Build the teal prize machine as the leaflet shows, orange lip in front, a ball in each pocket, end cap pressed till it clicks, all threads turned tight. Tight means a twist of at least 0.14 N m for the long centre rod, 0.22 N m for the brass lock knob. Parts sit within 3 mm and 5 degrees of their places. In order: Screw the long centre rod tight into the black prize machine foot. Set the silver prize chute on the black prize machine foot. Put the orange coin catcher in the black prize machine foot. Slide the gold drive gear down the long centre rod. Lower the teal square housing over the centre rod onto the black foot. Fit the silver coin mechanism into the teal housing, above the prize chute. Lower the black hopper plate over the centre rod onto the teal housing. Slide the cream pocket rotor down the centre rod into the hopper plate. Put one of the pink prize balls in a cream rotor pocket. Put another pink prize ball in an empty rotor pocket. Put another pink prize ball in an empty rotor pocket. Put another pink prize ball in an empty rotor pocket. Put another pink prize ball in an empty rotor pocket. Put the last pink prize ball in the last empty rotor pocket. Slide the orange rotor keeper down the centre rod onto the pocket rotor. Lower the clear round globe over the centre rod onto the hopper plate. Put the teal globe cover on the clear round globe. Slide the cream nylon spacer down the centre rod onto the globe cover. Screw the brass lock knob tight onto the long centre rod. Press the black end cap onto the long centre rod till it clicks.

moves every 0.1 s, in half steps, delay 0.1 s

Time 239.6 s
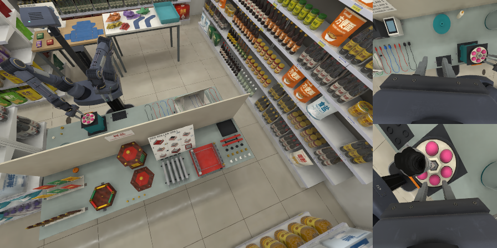C564 R258799409520598496484499401037e211679442 L352736414505597478402500481037e350677506

R448456501500478500500 L477538574493438498500
R423472500500474500500 L479538575493436498500
R404484498500470500500 L479536575494436495500
R396488497500468500500 L478538578494436495500
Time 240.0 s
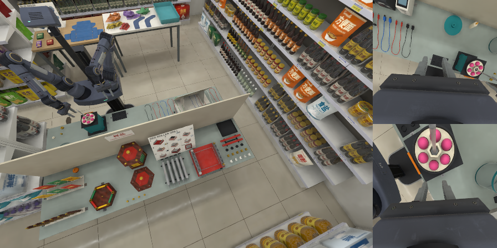C564 R243792409521598500503499400037e202678454 L348745430519596477421501438037e350679520

R397492499500468500500 L478536578494438495500
R396494497500468500500 L479538580495436494500
R393494497501468502500 L478536578498436494500
R395496496500468503500 L481534571498442494500
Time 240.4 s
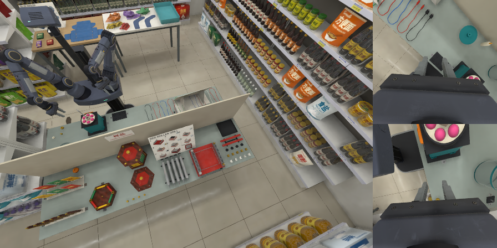C564 R220791408521598505526500403037e200678459 L343753447532594486458501409037e350681527

R399496498500468503500 L486528558498454497500
R406496497501470502500 L490518540499468498500
R426498497500476500500 L494508522500482500500
R452498498500486500500
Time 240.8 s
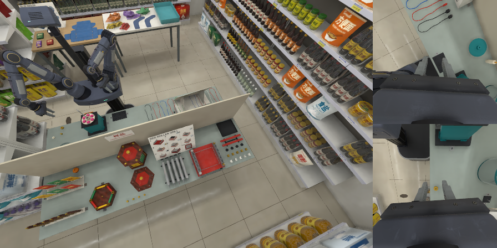C564 R201790407520598509546499411037e200678457 L340757455537593493482500402037e350681528

R476498501500492503500 L501500502500500500500
hold
hold
hold
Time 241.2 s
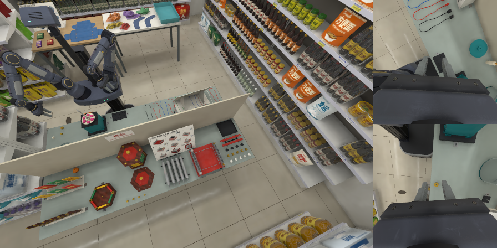C564 R198790407518598510549500413037e200678456 L341757455537593493482500402037e350681528

hold
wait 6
B500501500
B500503500
B499507500
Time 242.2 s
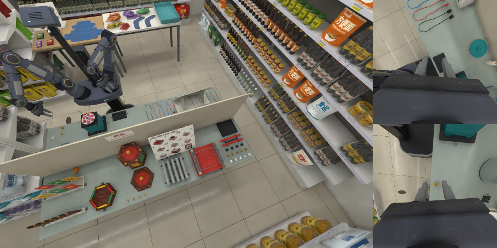C564 R198790407518598510549500413037e200678456 L341757456537593493482500402037e350681528

B499511500
L504500502 B498515500
B498518500
B498522500
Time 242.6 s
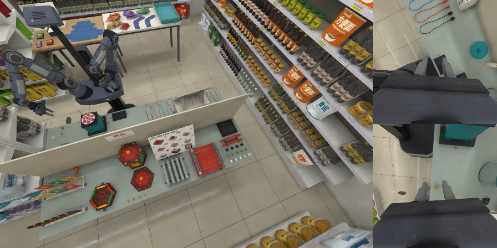C564 R204790410518598510549500413037e206678459 L346757458537593493482500402037e356681531

B497525500
B496529500
B496532501
B496536501
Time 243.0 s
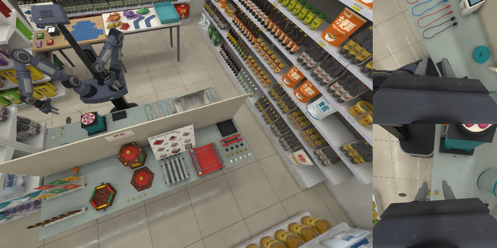C564 R215790415518598510549500413037e217678464 L357757464537593493482500402037e367681536

B496539500
B496541500
B495545500
B494549500
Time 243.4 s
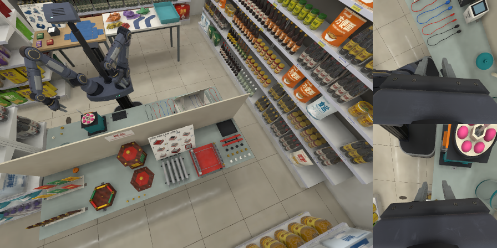C564 R231790422518598510549500413037e233678472 L374757471537593493482500402037e383681544

B494551500
B494553500
B494556500
B494559500
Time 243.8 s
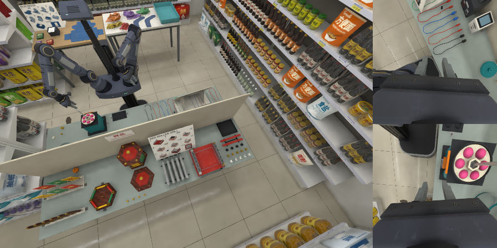C564 R252790433518598510549500413037e254678482 L394757481537593493482500402037e404681554

L502500503 B493561501
B493564501
B493566500
B493567500
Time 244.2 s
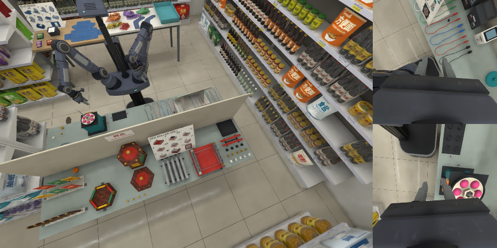C564 R277790445518598510549500413037e279678494 L419757494537593493482500402037e428681566

B492570500
B492571501
B492571501
B492574500
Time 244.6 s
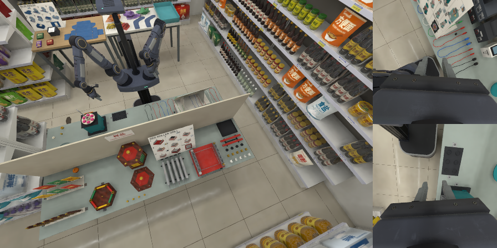C564 R304790458518598510549500413037e306678507 L447757507537593493482500402037e456681580

B492573500
B491576500
B491577500
B491577500
